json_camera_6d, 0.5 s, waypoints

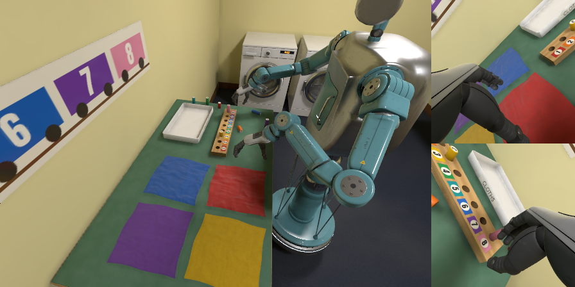R 158 -265 1392, -10 65 75, -98 4 -17, 37, tips 15 21 125, 21 73 126, 4 73 125. L 147 49 893, -1 75 66, 98 14 -15, 96, tips 15 12 123, 21 -106 124, 4 -106 125. Base. Camera 818, 1 -75 -66
{"right": {"position": [0.158, -0.265, 1.392], "rotation": [0.144, 0.758, -0.636, -0.984, 0.042, -0.173], "gripper": 0.037, "thumb": [0.015, 0.021, 0.125], "index": [0.021, 0.073, 0.126], "middle": [0.004, 0.073, 0.125]}, "left": {"position": [0.147, 0.049, 0.893], "rotation": [0.202, -0.646, 0.737, 0.979, 0.138, -0.147], "gripper": 0.096, "thumb": [0.015, 0.012, 0.123], "index": [0.021, -0.106, 0.124], "middle": [0.004, -0.106, 0.125]}, "base": [0.000, 0.000, 0.000]}

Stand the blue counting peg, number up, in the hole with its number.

{"right": {"position": [0.264, -0.256, 1.401], "rotation": [0.608, 0.736, -0.296, -0.746, 0.403, -0.530], "gripper": 0.037, "thumb": [0.015, 0.021, 0.125], "index": [0.021, 0.073, 0.126], "middle": [0.004, 0.073, 0.125]}, "left": {"position": [0.147, 0.049, 0.893], "rotation": [0.202, -0.645, 0.737, 0.979, 0.138, -0.147], "gripper": 0.096, "thumb": [0.015, 0.012, 0.123], "index": [0.021, -0.106, 0.124], "middle": [0.004, -0.106, 0.125]}, "base": [0.000, 0.000, 0.000]}
